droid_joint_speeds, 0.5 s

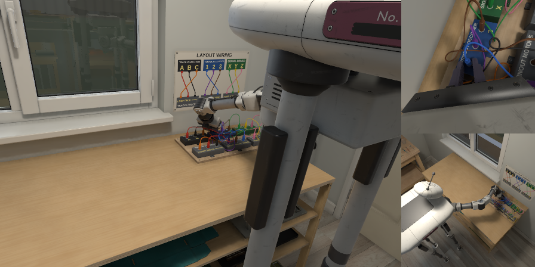R joints 43 90 -113 65 57 -67 96, 929 -270 57, 33 -56 -76, -87 -50 0, 21. Torso joints 681. Base. Camera -133 454 616, 78 -47 -41, -49 -87 7

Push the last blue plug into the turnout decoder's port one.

[0.12, 0.29, 0.08, 0.54, 0.14, -0.28, 0.21, 0.81, -0.001, 0.000, 0.000, 0.000]
